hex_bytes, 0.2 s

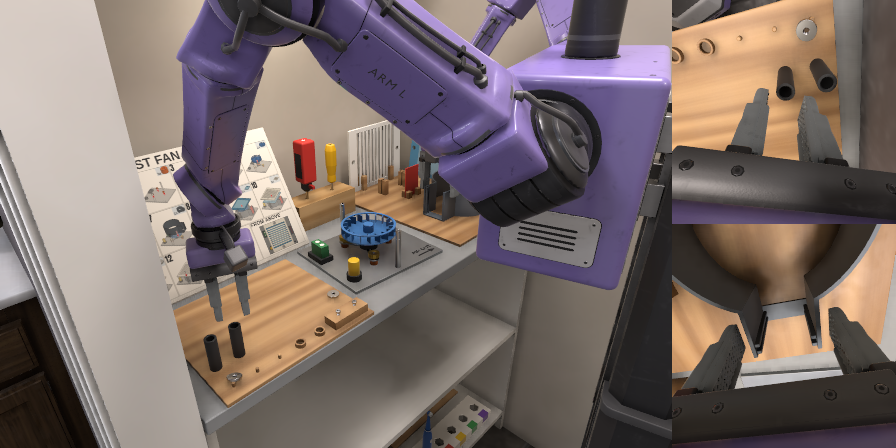R 244 433 1079, 0 100 0, 67 0 -74, 82. L -186 422 582, 0 100 -1, -95 0 -31, 31. Base. Camera 522, -2 44 90, 100 5 0

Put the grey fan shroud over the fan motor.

80280186980080080020B800800800800800800AC3800800800
